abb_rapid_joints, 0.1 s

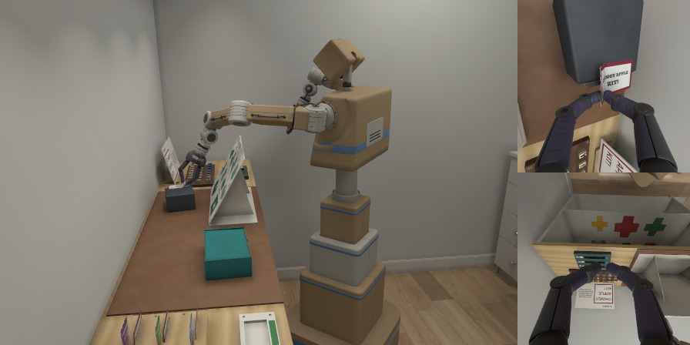R joints 108 24 -78 127 -84 -1 65, 372 -88 242, 36 30 -88, -64 77 0, 6, tips 0 -12 146, 0 11 147. L joints 98 32 -119 58 -65 -13 -11, 573 479 97, 34 41 -85, 54 66 53, 0, tips 0 6 144, 0 -7 144. Torso joints 560. Base. Camera -751 1713 693, 56 -77 -30, -81 -58 -3
T_ROB_R: MoveAbsJ [108.3,24.4,-77.8,126.7,-83.9,-1.1,65.4], vmax, fine, tool0;
T_ROB_R: g_MoveTo 6.1;
T_ROB_R: Set_thumb [0.0,-11.6,145.7];
T_ROB_R: Set_index [0.0,11.1,146.8];
T_ROB_L: MoveAbsJ [98.4,31.6,-119.2,57.9,-65.2,-12.8,-11.3], vmax, fine, tool0;
T_ROB_L: g_MoveTo 0.0;
T_ROB_L: Set_thumb [0.0,5.8,144.0];
T_ROB_L: Set_index [0.0,-6.6,144.2];
Set_torso [559.7];
Set_base [0.0,0.0,0.0];

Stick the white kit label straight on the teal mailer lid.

T_ROB_R: MoveAbsJ [108.3,24.4,-77.7,126.9,-83.9,-1.0,65.6], vmax, fine, tool0;
T_ROB_R: g_MoveTo 5.7;
T_ROB_R: Set_thumb [0.0,-11.3,145.5];
T_ROB_R: Set_index [0.0,11.0,146.2];
T_ROB_L: MoveAbsJ [99.4,31.2,-119.3,55.3,-65.7,-11.1,-13.5], vmax, fine, tool0;
T_ROB_L: Set_thumb [0.0,-5.2,138.0];
T_ROB_L: Set_index [0.0,8.7,136.4];
